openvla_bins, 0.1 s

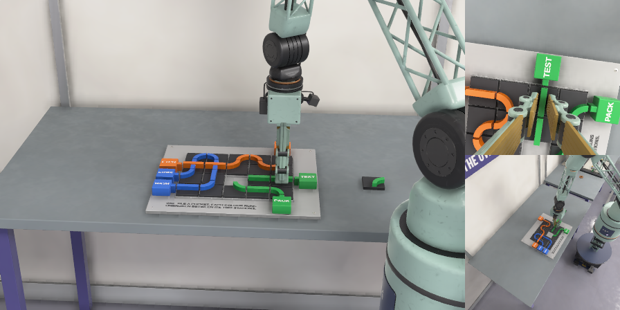R 129 45 1859, 0 89 46, -7 45 -89, 20. Base. Camera 926, 0 -89 -45

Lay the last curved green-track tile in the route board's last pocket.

128 119 123 128 128 128 29 128 128 128
